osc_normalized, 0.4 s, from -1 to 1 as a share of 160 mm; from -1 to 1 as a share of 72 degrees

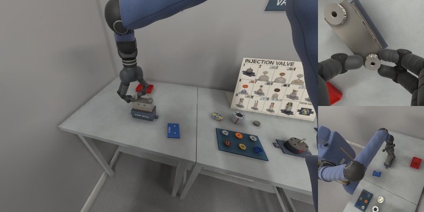R 625 155 116, 0 0 -100, -64 77 0, 25, tips 0 -24 158, 15 23 160, -15 23 160. Base. Head 3 40. Camera 141 3 479, 76 4 -65, 5 -100 0

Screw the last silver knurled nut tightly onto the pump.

[0.005, 0.011, 0.000, 0.000, -0.002, 0.592, 0.67, 0.000, 0.000, 0.000, 0.000, 0.000, 0.000, 0.000, 0.000, 0.000, 0.000, 0.000, 0.000, 0.000, 0.000]
